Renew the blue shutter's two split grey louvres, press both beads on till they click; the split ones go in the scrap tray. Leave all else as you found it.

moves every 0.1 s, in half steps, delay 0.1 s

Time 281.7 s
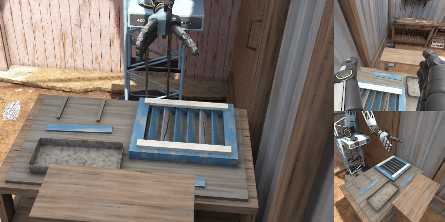C536 R510676584506529404400503495152t500408676i530590678m500590678r470590678e515568724

hold
R504512509509496507500t500503500i500497500m500497500r500497500
R511532526522490517500t500507500i500493500m500493500r500493500
R519552540534486529500t500510500i500490500m500490500r500490500
R524564546542482534500t500510499i500490499m500490499r500490499
R527570549548480538500t500509499i500490499m500490499r500490499
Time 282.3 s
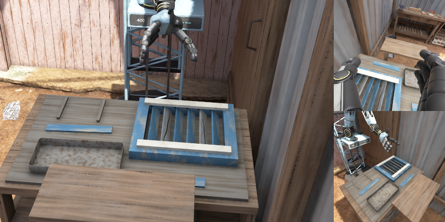C536 R513684590507546411401489487142t500416677i530581679m500581679r470581679e514567727

R526572552549478540500t500508500i500490500m500490500r500490500
R529574553549478540500t500507500i500489500m500489500r500489500
R530576552551478539500t500507500i500489500m500489500r500489500
R529570549545474535500t500507500i500488500m500488500r500488500
R522562543537472526500t500507499i500489500m500489500r500489500
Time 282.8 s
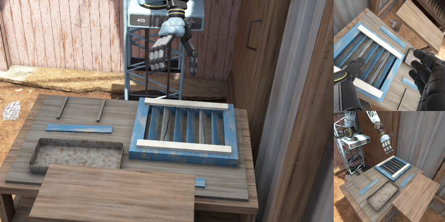C536 R521705604499580440415467458115t500427676i530565678m500565678r470565678e517567728

R521558539532472519500t500508499i500488500m500488500r500488500e487510462
R521556539530468516500t500509499i500488500m500488500r500488500e487512462
R523558540531462511500t500509500i500488500m500488500r500488500e483514459
R519562542529458507500t500510500i500488500m500488500r500488500e476518454
R523568545531452507500t500511500i500488500m500488500r500488500
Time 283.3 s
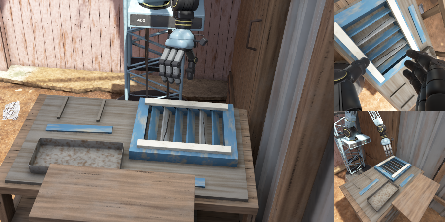C536 R526719614498592461436469430089t500437676i530549678m500549678r470549678e515570718

R526574548534446510500t500511500i500488500m500488500r500488500
R527576549536444509500t500510500i500489500m500489500r500489500
R526576548534448508500t500511500i500495500m500495500r500495500
R521570539526458506500t500511500i500496500m500496500r500496500
R516564528519470505500t500512500
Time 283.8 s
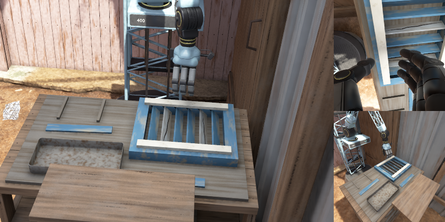C536 R533740628501600492482492402057t500453676i530533678m500533678r470533678e511578702

R508550514512484502500t500512500i500498500m500498500r500498500
R502536504t500503500i500497500m500497500r500497500
R498518501t500512497i500492498m500492498r500492498
Rt500502500i500499500m500499500r500499500
Rt500503500i500501500m500501500r500501500
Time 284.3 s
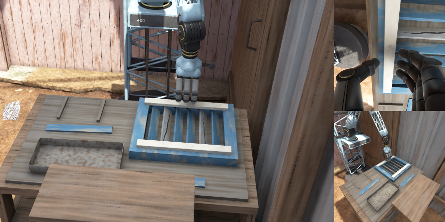C536 R534750631500600499493499400038t500466675i530528677m500528677r470528677e512585691

Ri500504501m500504501r500504501
R500504500
R502516499
R502528499
R502534499
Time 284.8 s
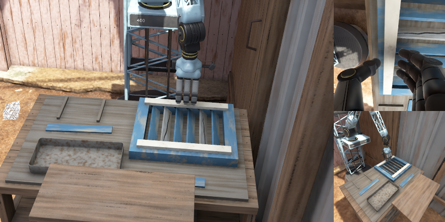C536 R534752631500600499493499400041t500467675i530531678m500531678r470531678e512586690

R502532499
R500520500
R500506500
hold
hold
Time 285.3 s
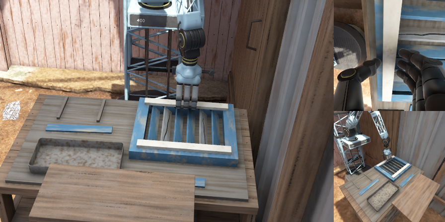C536 R535758631500600499493499400041t500467675i530531678m500531678r470531678e514589686

R500502500
R500504500
R500508500
R500512500
R500512500
R500512500
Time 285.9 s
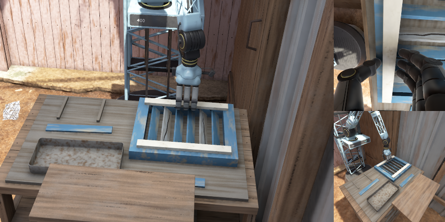C536 R535759631500600499493499400041t500467675i530531678m500531678r470531678e514590685

R500500500t500500501
hold
hold
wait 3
R500500500t500502500i500498500m500498500r500498500
R500498500t500505500i500495500m500495500r500495500
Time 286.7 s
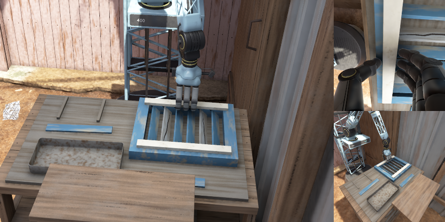C536 R535760631500600500493500400040t500467676i530531678m500531678r470531678e514590685

hold
Rt500501500i500495500m500495500r500495500
Rt500500499i500500501m500499500r500495500
Rt500505499i500499500m500499500r500499500
Rt500515495i500494498m500494498r500495498
Rt500526491i500488496m500488496r500489496
Rt500534486i500484494m500484494r500484494
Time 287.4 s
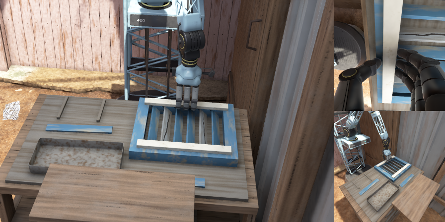C536 R535759631500600499493499400035t500468676i530526678m500526678r470526678e514590685

Rm500485495r500485495
hold
Rr500487496
hold
hold
hold
hold
hold
Ri500487496
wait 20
R499494498
R499488498
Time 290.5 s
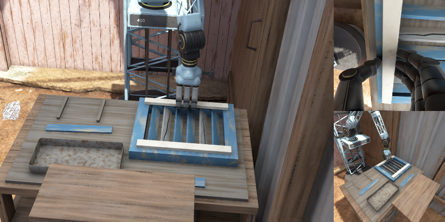C536 R535759631500600500492500400032t500468676i530524677m500524677r470524677e514590685

R499478498i500486496
R497466499r500487496
R481462501496500502500t500528488i500484495m500484495r500485495
R460460503492500501500
R432460509487500499500
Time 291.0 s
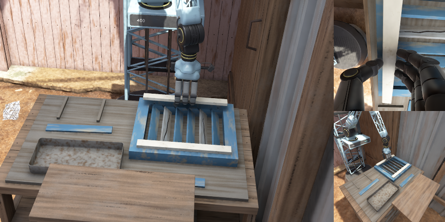C536 R532753631500600497493497400028t500473675i530524677m500524677r470524677e513586690

R406462513482500499500
R389464514478500500500
R382466514478500500500
R378470514484500502500
R375478513488500503500
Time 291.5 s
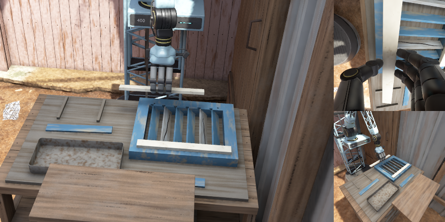C536 R506743634500598480493480402028t500473675i530524677m500524677r470524677e500576704

R377488512493500505500
R375496513499502507500
R375504511502502506500e455504501
R375510511506502504500e451512492
R376520508512500502500e443520478
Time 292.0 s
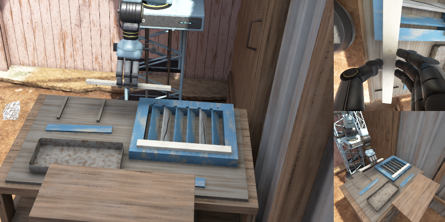C536 R472741637496597477493477403028t500473675i530524677m500524677r470524677e485574710

R378530508517500499500e431530470
R379536507520500496500e425538466
R381538510520500496500e423544467
R391536508518500497500e430544466
R405538507516502498500e440544464
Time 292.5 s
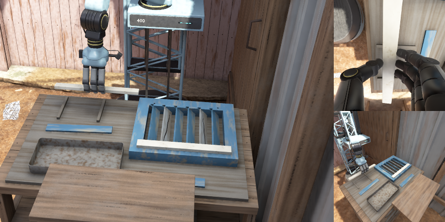C536 R440750639499600493493493400028t500473675i530524677m500524677r470524677e465582703

R437548505510502498500e456542462
R468554502504500500500e469540463
R492552501e482534466
R500544500e488526472
R500526500t500527489e496516484
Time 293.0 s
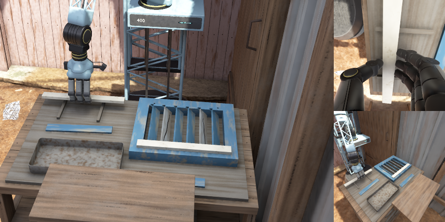C536 R429763640500600500493500400028t500473675i530524677m500524677r470524677e453593694

Re500506496
hold
R503498501
hold
R500504500
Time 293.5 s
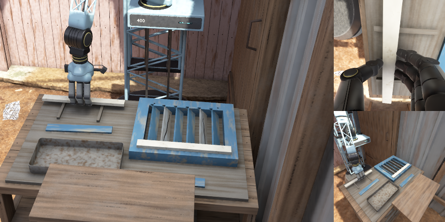C536 R429765640500600500493500400028t500473675i530524677m500524677r470524677e453595692

R500508500
R500512500
R500512500
R500498500
Rt500526490i500483494m500483494r500483494
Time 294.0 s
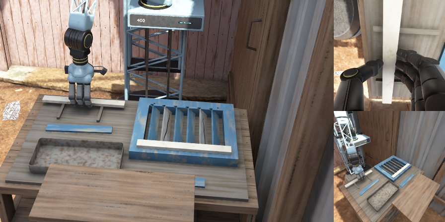C536 R429767640500600500493500400028t500473674i530524677m500524677r470524677e453596691

hold
hold
hold
hold
Rt500516495i500489497m500489497r500490497
Rt500503500i500498500m500498500r500498500
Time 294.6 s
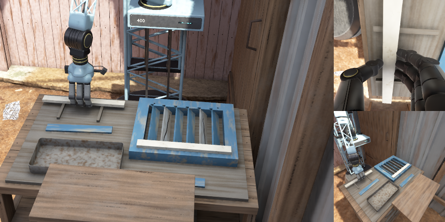C536 R429766640500600500493500400029t500473675i530524678m500524677r470524677e453596691

Rt500499500i500501500m500501500r500501500
hold
Rt500500499i500501499m500501499r500501499
Rt500500499
Rt500498500i500503500m500503500r500503500
Rt500497500
R500492500i500502500m500502500r500502500
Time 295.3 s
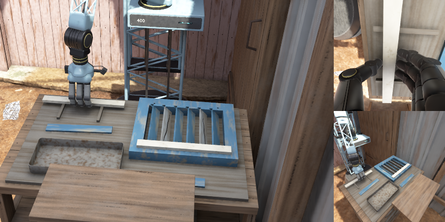C536 R429766640500600500493500400033t500470675i530527677m500527677r470527677e453596691

R500474500i500502500m500502500r500502500
R507456497496500502500
R526450485486500508500t500499501m500502501r500502501
R539454473478500514500i500501501
R544466471476500514500
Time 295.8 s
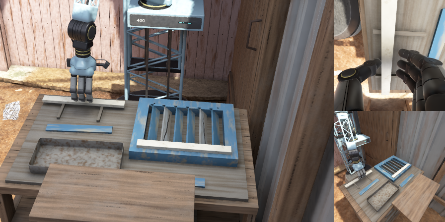C536 R432757638496600493493493401040t500467675i530530678m500530678r470530678e457590696

R541478474477500512500
R539482475477500512500
R539480475478500514500
R539480475478500514500
R538482476478500514500
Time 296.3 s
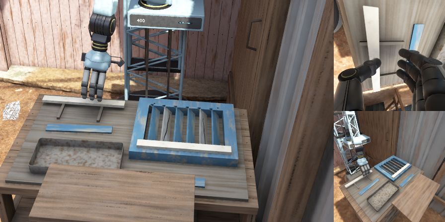C536 R443751630485595472495471404041t500467676i530531678m500531678r470531678e474583698

R534484477479500513500
R536484477479500513500
R534484477479500511500e562500492
R546480470475500513500e552500494
R567474453465500515500e561504490
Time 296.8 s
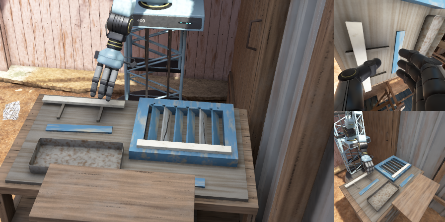C536 R452746624476585454499452412041t500467676i530531678m500531678r470531678e492582695

R589472437461496505500e547508487
R597480432469490487500e496506491
R590490430477486471500e458506492
R579496435485484465500e446510490
R575500441491482463500e449514487
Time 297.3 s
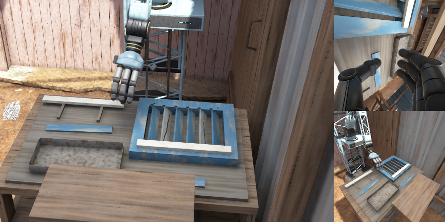C536 R474741607485572432498431428041t500467676i530531678m500531678r470531678e497583693

R579502439497484462500e448516485
R586504432507486465500e440520481
R589504428519490479500e458518483
R582504431532494493500e485518480
R581506434538496502500
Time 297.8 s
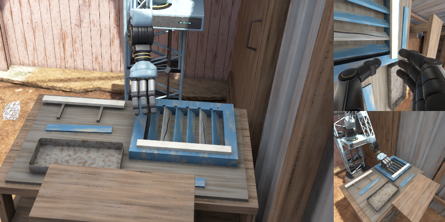C536 R497742590510577437489438422041t500467676i530531678m500531678r470531678e487587689

R575506436539498505500
R571504440540500507500
R569504443541502509500e544548445
R571506442539500510500e570556439
R574510443539500510500e576568434
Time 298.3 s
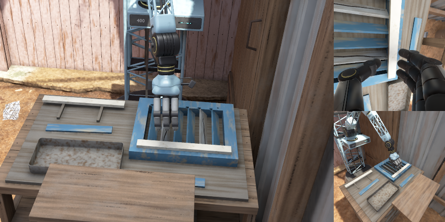C536 R516744574505595469491469405041t500467676i530531678m500531678r470531678e493596678

R564516450534500510500e563576433
R551524457529500507500e548580439
R532530474517500504500
R513532490507500501500
R500522500
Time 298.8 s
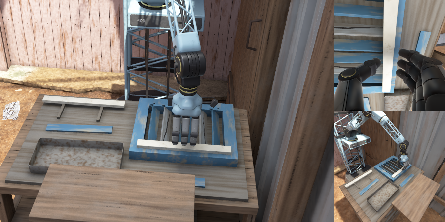C536 R530750565500600493493493400041t500467676i530531678m500531678r470531678e507614662

hold
hold
hold
hold
hold
R500510500
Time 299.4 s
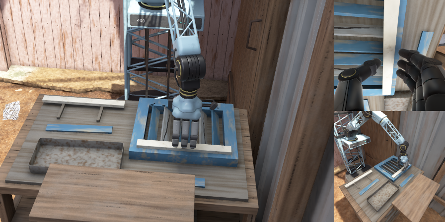C536 R530751565500600493493493400041t500467676i530531678m500531678r470531678e507616661

R501522502
R499528503
R498524501
R498512501
hold
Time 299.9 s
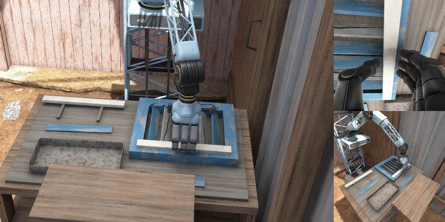C536 R530757565500600493493493400041t500467676i530531678m500531678r470531678e508619659

R500500500
R500500500
hold
R500504500
R500508500
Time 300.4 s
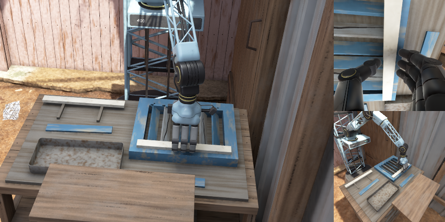C536 R530757565500600493493493400041t500467676i530531678m500531678r470531678e508619659

R500512500
R500512500
R500512500
R500500500i500501500
hold
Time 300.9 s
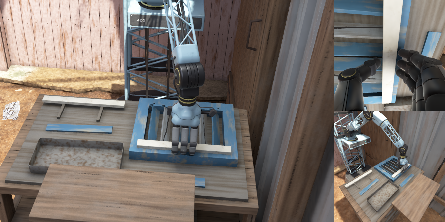C536 R530759565500600493493493401040t500467676i530530678m500530678r470531678e508620658

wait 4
R498498501t500501500i500499500m500499500r500499500
R498496501t500504500i500495500m500495500r500495500
Rt500505500
Rt500505500i500495500m500495500r500495500
Rt500505500i500495500m500494500r500495500
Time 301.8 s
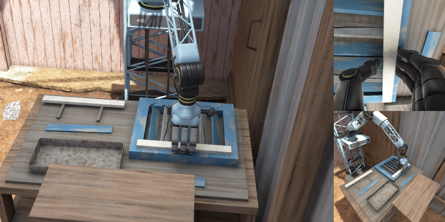C536 R529758565500600493493493400035t500470676i530528678m500528678r470528678e508620659

R501500502t500501500i500499500m500499500r500499500
Rt500511496i500494498m500494498r500494498
Rt500522492i500488496m500488496r500488496
Rt500530487i500483494m500483494r500483494
Rt500529487m500483494
Rt500529487i500482494m500482494r500482494
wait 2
R500494500
R500488500
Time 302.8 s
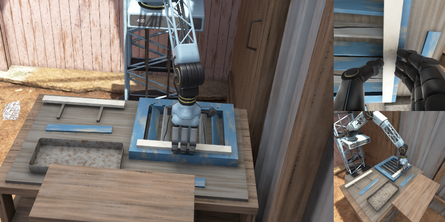C536 R529759565500600493493493400028t500474675i530526678m500525678r470525678e508620659

R500476500
R496470502497500499500
R485462511490500498500
R468456522482500492500
R449456534469500489500
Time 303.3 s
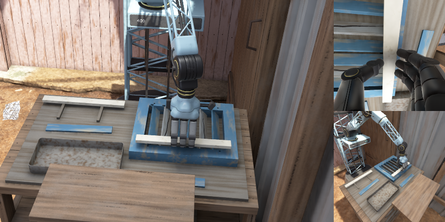C536 R528752566501599488493489401028t500474675i530525678m500525678r470525678e507615662

R434462540462498486500
R438468543462498486500
R446474537469498487500
R456480529474498489500
R457482527474500489500
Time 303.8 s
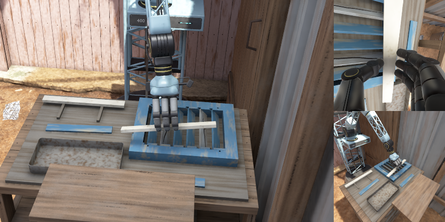C536 R513743575512590459491460409028t500474675i530525678m500525678r470525678e490596678

R458482528474500489500
R454480530474500489500
R448482532475498491500e414492538
R441482535475498491500e423494539
R438484539473500492500e437494535
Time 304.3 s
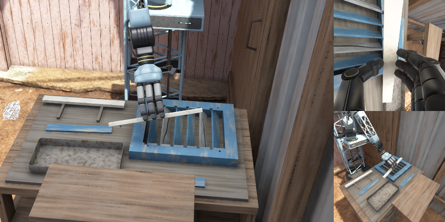C536 R500738582519577439488440421028t500474675i530525678m500525678r470525678e471591688

R423494549479502496500e449494534
R405504559486502504500
R394512563493504509500
R392518564500506511500
R393524562512506512500
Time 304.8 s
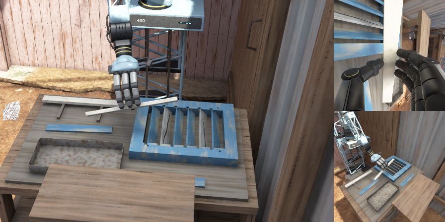C536 R477738596516568428487429430028t500474675i530525678m500525678r470525678e458589698

R396524558524504512500
R407524552534502510500
R418522543538502508500
R423522539541502509500
R419522540545500509500e437522526
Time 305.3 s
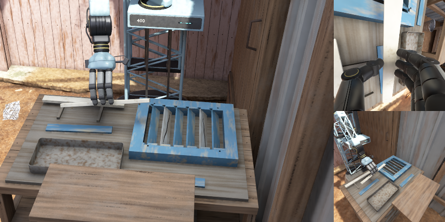C536 R452745610507584447491448415028t500474675i530525678m500525678r470525678e447588707

R416524543549500508500e457524505
R419528545550500505500
R420532542549502508500
R436542533540502507500
R464552517524500505500
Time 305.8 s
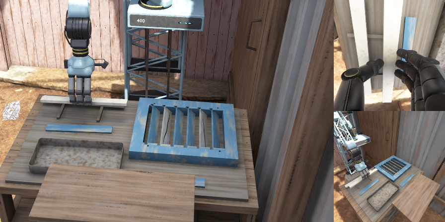C536 R430752623501599485493486401028t500474675i530525678m500525678r470525678e435595708

R488554507512500502500
R497550503
R500534500
R501514497
hold
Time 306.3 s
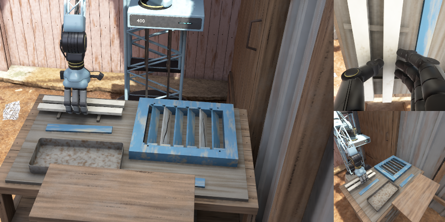C536 R427764624500600493493493400028t500474675i530525678m500525678r470525678e433603699

hold
hold
R501502502
R501506502
R500510500
R500512500
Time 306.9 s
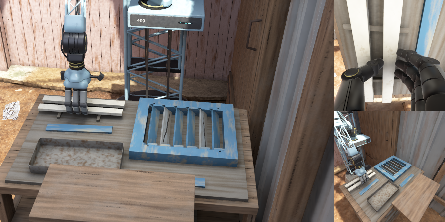C536 R427765624500600493493493400028t500474675i530525678m500525678r470525678e433604698

R500512500
R500498500
hold
R500500500
hold
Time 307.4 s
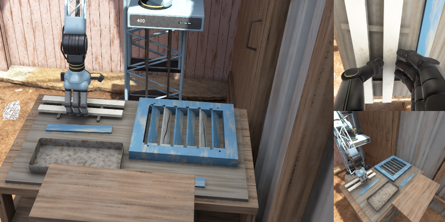C536 R427766624500600493493493400028t500474675i530525678m500525678r470525678e433604697

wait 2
Rt500526489i500484495m500484495r500484495
Rt500512496i500493498m500492498r500493498
Rt500499500i500500501m500500501r500500501
Ri500501500m500501500r500501500
hold
Rt500500499i500501499m500501499r500501499
Rt500499500i500502500m500502500r500502500
Rt500496500i500504500m500504500r500504500
Rt500496500
hold
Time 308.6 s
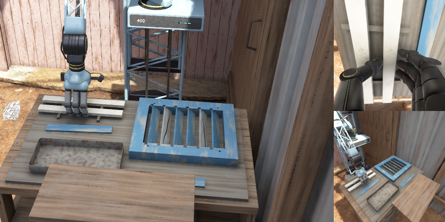C536 R427766624500600493493493400036t500470675i530529678m500529678r470529678e433604697

Rt500498500
R500484500
R502462499
R520448496495508498500
R546448492491516493500
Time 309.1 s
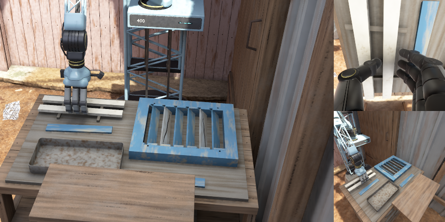C536 R428761624500600493492493401040t500468675i530531678m500531678r470531678e434602699

R578448485485528489500t500499501
R597448479479536485500
R614448477477540481500
R618448477476542480500
R622454475482544477500
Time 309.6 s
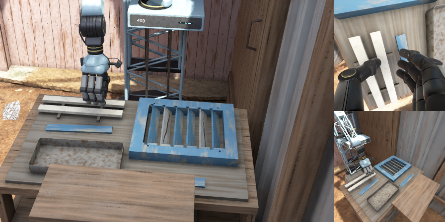C536 R451747619507597475462479410041t500467676i530531678m500531678r470531678e445590706

R626462474492544475500
R626476469507542469500
R625488468519542462500e500518470
R625498468524542460500
R625504468527540461500
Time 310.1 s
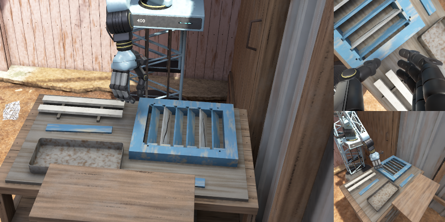C536 R485740612520594473426497433041t500467676i530531678m500531678r470531678e457585704

R623510468526538470500e515534442
R611514471524536484500e533528443
R603518477522534495500e547522446
R597518479519532503500e563518448
R592520477518530506500e573518450
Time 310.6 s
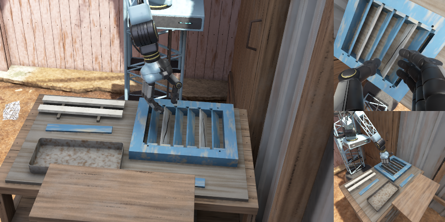C536 R515743605529594484409522464041t500467676i530531678m500531678r470531678e464592689

R590520478518530508500e574524450
R595522478519532509500e571532447
R598524476519534509500e566540445
R592526477519532509500e571542447
R580528480516526508500e574538454
